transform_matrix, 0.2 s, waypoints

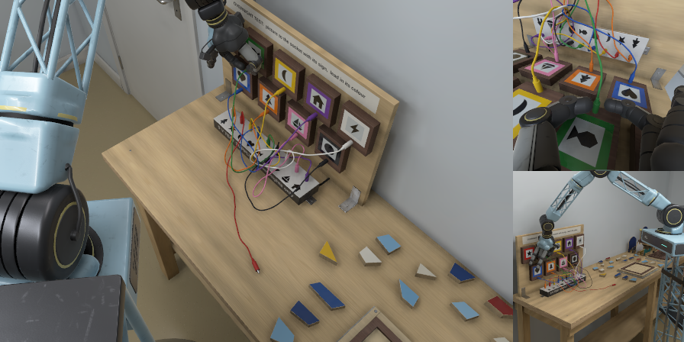R 743 -364 243, -4 -39 -92, 73 61 -29, 17, tips 0 -21 157, 30 125 157, 0 19 160, -30 124 157. Base. Camera -302 -284 1156, 60 -6 -80, -10 -99 0
matrix: -0.679 0.733 -0.042 0.743 0.687 0.614 -0.388 -0.364 -0.259 -0.293 -0.920 0.243; gripper: 0.017; thumb: 0.000 -0.021 0.157; index: 0.030 0.125 0.157; middle: 0.000 0.019 0.160; ring: -0.030 0.124 0.157
base: 0.000 0.000 0.000

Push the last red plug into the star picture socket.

matrix: -0.679 0.733 -0.042 0.742 0.687 0.614 -0.389 -0.360 -0.259 -0.293 -0.920 0.248; gripper: 0.018; index: 0.030 0.124 0.158; middle: 0.000 0.020 0.160
